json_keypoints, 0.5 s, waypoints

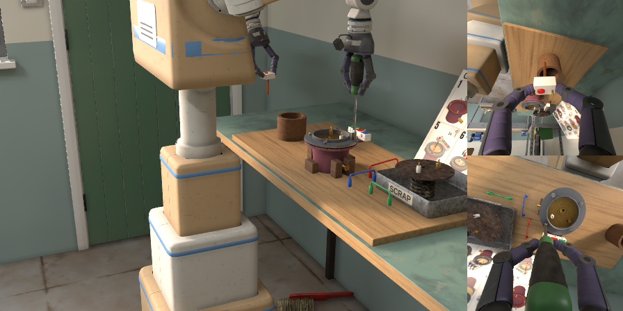R 388 -163 249, 1 0 -100, -21 98 0, 19, tips 0 -17 146, 0 19 146. L 331 271 218, 13 -47 -88, 97 26 0, 31, tips 0 24 146, 0 -23 146. Base. Camera -442 -1405 591, 34 88 -34, 93 -37 -1
{"right": {"points": [387.1, -162.7, 368.6, 391.9, -181.9, 248.7, 383.7, -144.2, 248.6], "thumb": [0.0, -16.6, 145.8], "index": [0.0, 18.5, 146.1]}, "left": {"points": [316.0, 326.4, 322.9, 355.5, 277.1, 217.8, 306.7, 264.0, 217.7], "thumb": [0.0, 24.0, 145.6], "index": [0.0, -23.2, 146.4]}, "base": [0.0, 0.0, 0.000]}

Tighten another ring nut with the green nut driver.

{"right": {"points": [387.1, -162.1, 368.6, 377.8, -169.3, 248.6, 397.7, -155.6, 248.7], "thumb": [0.0, -6.1, 141.8], "index": [0.0, 3.1, 140.1]}, "left": {"points": [316.3, 326.6, 323.1, 348.6, 275.6, 217.8, 314.1, 266.4, 217.8], "thumb": [0.0, 13.2, 141.9], "index": [0.0, -7.1, 140.8]}, "base": [0.0, -0.7, 0.000]}
